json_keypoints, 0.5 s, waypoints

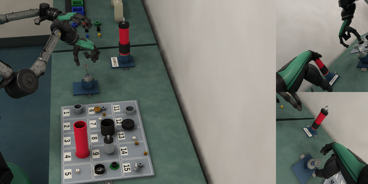R 542 -55 138, -1 0 -100, 100 -2 -1, 58, tips 15 12 125, 23 84 126, 6 84 125, -10 40 66, -21 39 59. L 620 166 154, 39 -60 -70, -39 59 -71, 96, tips 15 12 123, 21 -106 124, 4 -106 125, -12 -107 122, -28 -104 102. Base. Camera -124 -1665 1184, 41 71 -58, 86 -50 0
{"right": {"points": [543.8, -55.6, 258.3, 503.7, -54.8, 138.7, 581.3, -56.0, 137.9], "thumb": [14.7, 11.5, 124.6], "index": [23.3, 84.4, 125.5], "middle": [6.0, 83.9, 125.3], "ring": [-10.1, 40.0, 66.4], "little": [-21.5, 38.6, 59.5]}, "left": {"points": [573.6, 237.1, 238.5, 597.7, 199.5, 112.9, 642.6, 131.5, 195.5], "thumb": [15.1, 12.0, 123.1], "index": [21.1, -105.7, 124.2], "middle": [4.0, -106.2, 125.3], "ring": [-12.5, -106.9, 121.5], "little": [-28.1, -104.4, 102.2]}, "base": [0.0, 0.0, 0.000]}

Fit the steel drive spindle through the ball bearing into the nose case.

{"right": {"points": [542.7, -55.5, 254.6, 516.6, -54.9, 134.9, 566.1, -55.7, 134.3], "thumb": [16.3, 30.5, 122.2], "index": [23.3, 70.2, 124.1], "middle": [6.0, 69.8, 123.8], "ring": [-10.1, 40.0, 65.4], "little": [-21.5, 39.6, 58.4]}, "left": {"points": [573.5, 237.1, 238.5, 597.6, 199.5, 112.9, 642.6, 131.5, 195.4]}, "base": [0.0, 0.1, 0.000]}
